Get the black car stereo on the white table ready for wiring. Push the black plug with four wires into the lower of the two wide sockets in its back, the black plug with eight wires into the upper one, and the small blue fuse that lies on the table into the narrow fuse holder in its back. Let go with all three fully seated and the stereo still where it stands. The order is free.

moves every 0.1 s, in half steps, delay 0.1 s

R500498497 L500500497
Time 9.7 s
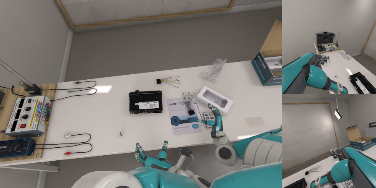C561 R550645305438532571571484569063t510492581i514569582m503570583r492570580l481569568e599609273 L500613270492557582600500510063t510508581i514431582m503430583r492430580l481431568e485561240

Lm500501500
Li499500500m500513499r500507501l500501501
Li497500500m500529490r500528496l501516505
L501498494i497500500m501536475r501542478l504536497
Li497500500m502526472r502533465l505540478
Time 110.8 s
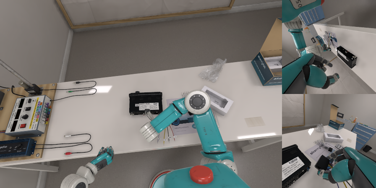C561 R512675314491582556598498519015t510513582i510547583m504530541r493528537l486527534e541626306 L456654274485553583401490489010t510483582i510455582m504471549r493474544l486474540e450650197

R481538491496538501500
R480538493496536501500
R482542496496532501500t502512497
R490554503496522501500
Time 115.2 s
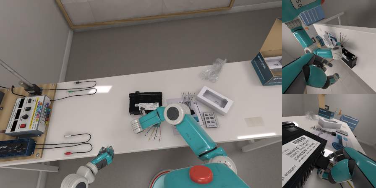C561 R507701323508582557600497491015t511513582i510547583m504530541r493528537l486527534e526644303 L456654275485553583401490489010t510483582i510455582m504471549r493474544l486474540e450650197

R504496502494494499500
R504498502494494499500
hold
R503498500498498501500t499511498
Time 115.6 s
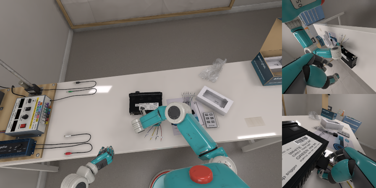C561 R507701323506584554600496496015t511513582i510547583m504530541r493528537l486527534e527643304 L456654275485553583401490489010t510483582i510455582m504471549r493474544l486474540e450650197

R504498502
R504498502
hold
hold
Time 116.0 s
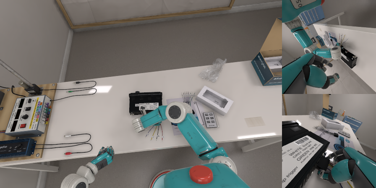C561 R507701324505584554600496497015t509513582i510547583m504530541r493528537l486527534e528643304 L456654275485553583401490489010t510483582i510455582m504471549r493474544l486474540e450650197

Rt502512498
hold
hold
R503498500
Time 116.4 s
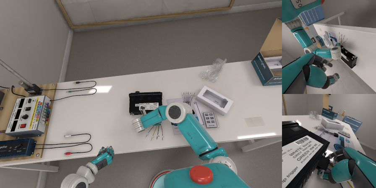C561 R507701324505584554600496497015t510513582i510547583m504530541r493528537l486527534e528643304 L456654275485553583401490489010t510483582i510455582m504471549r493474544l486474540e450650197

hold
R504498502
hold
R503498500
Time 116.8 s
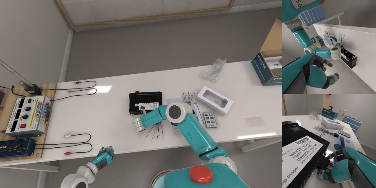C561 R508701324505584554600496497015t510513582i510547583m504530541r493528537l486527534e528643304 L456654275485553583401490489010t510483582i510455582m504471549r493474544l486474540e450650197

hold
hold
hold
hold
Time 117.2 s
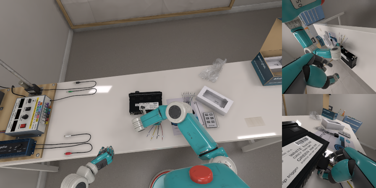C561 R507701325505584554600496497015t510513582i510547583m504530541r493528537l486527534e528643304 L456654275485553583401490489010t510483582i510455582m504471549r493474544l486474540e450650197

hold
hold
hold
hold
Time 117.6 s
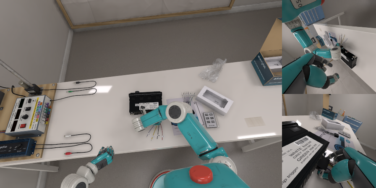C561 R507701325505584554600496497015t510513582i510547583m504530541r493528537l486527534e528643304 L456654275485553583401490489010t510483582i510455582m504471549r493474544l486474540e450650197

hold
hold
hold
hold
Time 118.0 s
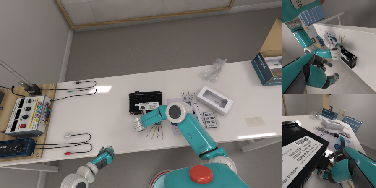C561 R507701325505584554600496497015t510513582i510547583m504530541r493528537l486527534e528643304 L456654275485553583401490489010t510483582i510455582m504471549r493474544l486474540e450650197

Rt502510498i501490498
Rt500504499i500496499
Rt500499500i500501500
Rt500498500i500503500
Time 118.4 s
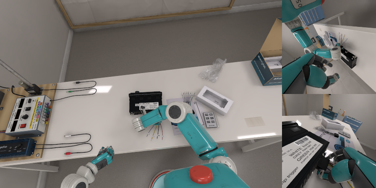C561 R507701325505584554600496497017t510512582i510547583m504530541r493528537l486527534e528643304 L456654275485553583401490489010t510483582i510455582m504471549r493474544l486474540e450650197

Rt500496500i500504500
Rt500491500i500510500m500499503r500499502l500499501
Rt500493500i500508500m500499505r500500502l500499503
Rt500497500i500504500m500499505r500499504l500499503
